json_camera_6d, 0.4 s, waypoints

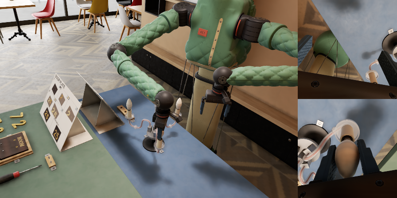R 59 176 1157, -6 82 57, -27 54 -80, 33. L 326 70 1150, -5 83 55, -99 -10 6, 110. Base. Camera 1028, 5 -83 -55
{"right": {"position": [0.059, 0.176, 1.157], "rotation": [0.962, 0.198, -0.190, -0.268, 0.536, -0.801], "gripper": 0.033}, "left": {"position": [0.326, 0.070, 1.150], "rotation": [-0.107, 0.542, -0.833, -0.993, -0.102, 0.061], "gripper": 0.110}, "base": [0.000, 0.000, 0.000]}

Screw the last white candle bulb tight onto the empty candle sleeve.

{"right": {"position": [0.058, 0.181, 1.160], "rotation": [0.962, 0.199, -0.189, -0.268, 0.532, -0.804], "gripper": 0.028}, "left": {"position": [0.326, 0.070, 1.150], "rotation": [-0.107, 0.542, -0.833, -0.993, -0.101, 0.061], "gripper": 0.110}, "base": [0.000, 0.000, 0.000]}
